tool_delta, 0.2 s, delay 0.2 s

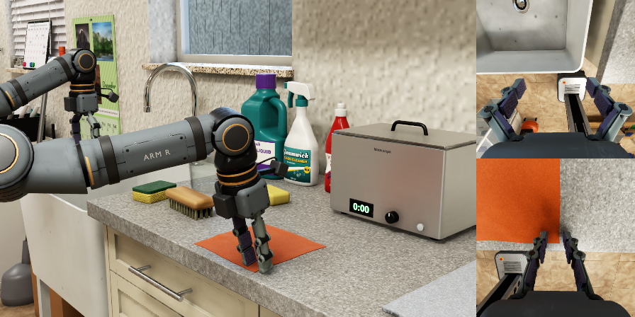R 26 356 883, 19 97 18, 63 2 -78, 30. L -411 275 1481, 0 100 0, 64 0 -77, 106. Camera 1287, 0 21 98, 100 1 0

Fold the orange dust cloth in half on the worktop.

R499491504500499500486 L500500500
